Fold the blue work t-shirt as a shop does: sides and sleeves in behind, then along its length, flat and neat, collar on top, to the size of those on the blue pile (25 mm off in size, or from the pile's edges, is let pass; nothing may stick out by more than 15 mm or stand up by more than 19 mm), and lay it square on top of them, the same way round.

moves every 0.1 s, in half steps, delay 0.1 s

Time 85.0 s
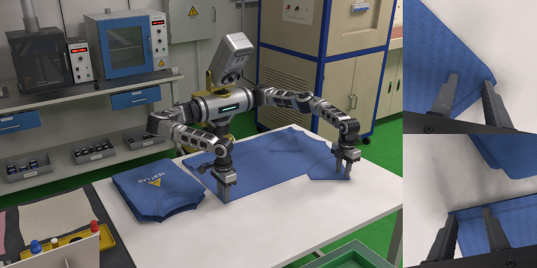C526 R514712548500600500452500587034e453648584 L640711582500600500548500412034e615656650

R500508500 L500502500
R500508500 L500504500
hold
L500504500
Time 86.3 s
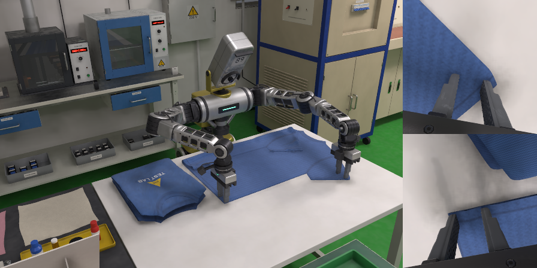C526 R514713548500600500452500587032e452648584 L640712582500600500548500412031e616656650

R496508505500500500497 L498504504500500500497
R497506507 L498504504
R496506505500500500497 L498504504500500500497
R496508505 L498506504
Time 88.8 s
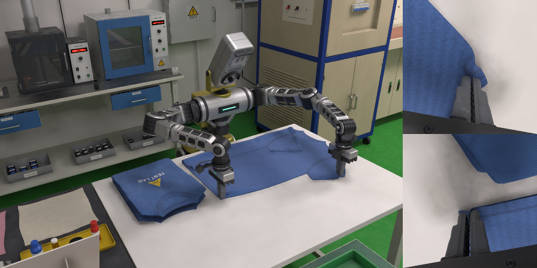C526 R513713551500600499452501588004e449648585 L638713585500600500548500412002e621653655

hold
R497506502 L495502508
R496502505 L493494516
R496500505 L491488520
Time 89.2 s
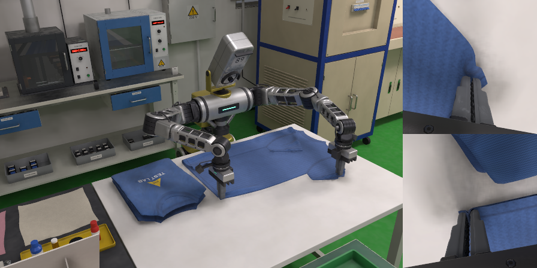C526 R512713551500600500452500588004e449648585 L638713586500600500548500412002e621653656

R496498505 L488484519
R497496507498502501500 L488482519
R497494507 L489480521
R496494505500500500500 L489478521
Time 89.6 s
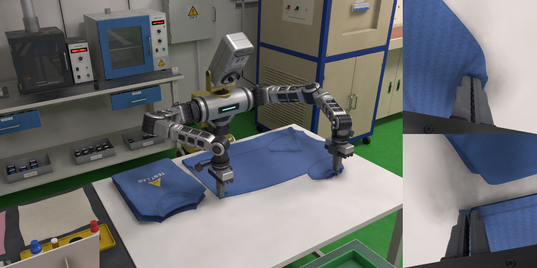C526 R512712552500600500452500588004e448648585 L635709590500600500548500412002e625649661

R496494505 L489478521503500501500
R497492507 L488476522
R497492507 L486476523504500502500
R495492508 L487472525504500502500
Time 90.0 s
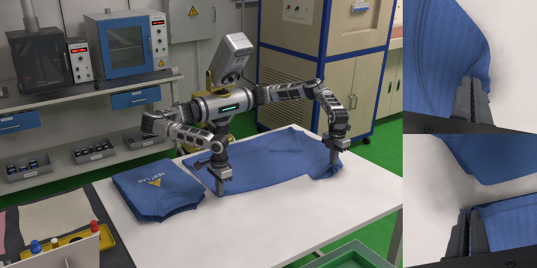C526 R511711554500600500452500588004e447647586 L633704595500600501548501412002e627645666

R495492508 L488472526504500502500
R496492509 L486470527504500502500
R496492509 L485468528504500502500
R495492508 L485466528504500502500
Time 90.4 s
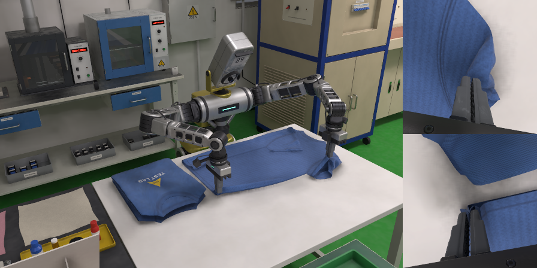C526 R510709556500600500452500588004e446647586 L630698600498600504548504412002e629642670

R495490508 L484466531506500501500
R496488509 L484466531503500501500
R495488510497500499500 L482462532499500498500e506474532
R495488510 L482462532496500498500e506474536
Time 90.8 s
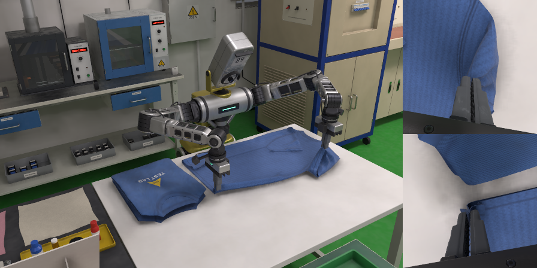C526 R509707557500600500452500588004e444646587 L626691607498600506548506412002e630638675

R495488510 L482462532496500498500e506478536
R495488510499500498500 L484464531497500499500e506482536
R495488510 L482462532496500500500
R495488510496500498500 L481464533494500499500
